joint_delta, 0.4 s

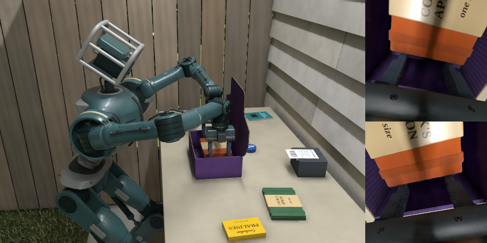R joints 107 15 -102 84 -74 86 -39, 479 -25 882, 1 -2 -100, 96 27 0, 60. L joints 115 38 -110 107 108 -82 -10, 429 150 881, 0 1 -100, -96 -27 0, 60. Torso joints 252. Base. Camera 573 -1250 1547, -18 90 -39, 98 19 -1

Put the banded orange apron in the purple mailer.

R457497476513465449516499 L452496475510447556518499 B500500500
